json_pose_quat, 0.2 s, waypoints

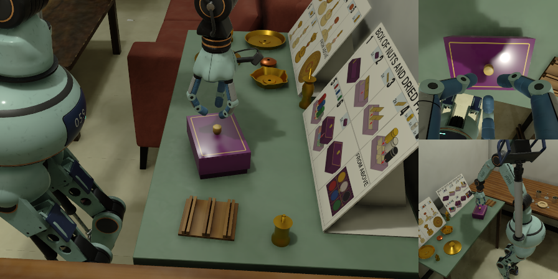R 413 -65 910, -1 1 -100, -24 -97 -1, 33, tips 0 -26 145, 20 11 144, -21 12 145. Base. Camera 460 -941 1476, -6 80 -60, 100 7 0
{"arm": {"position": [0.413, -0.065, 0.910], "rotation": [0.006, -0.993, 0.119, 0.004], "gripper": 0.033, "thumb": [0.000, -0.026, 0.145], "index": [0.020, 0.011, 0.144], "middle": [-0.021, 0.012, 0.145]}, "base": [0.000, 0.000, 0.000]}

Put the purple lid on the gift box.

{"arm": {"position": [0.382, -0.061, 0.952], "rotation": [0.002, -0.993, 0.119, 0.001], "gripper": 0.077, "thumb": [0.000, -0.047, 0.146], "index": [0.040, 0.023, 0.146], "middle": [-0.041, 0.024, 0.147]}}
